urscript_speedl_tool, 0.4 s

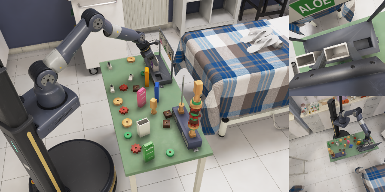R 25 1081 1443, 43 89 12, 25 0 -97, 60. Base. Camera 1934, -3 69 72, 100 4 0

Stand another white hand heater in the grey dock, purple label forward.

speedl(in_tool([-0.005, 0.000, 0.008, -0.01, 0.00, 0.00]), a=5)
rq_move(126)
set_base([0.000, 0.000, 0.000])
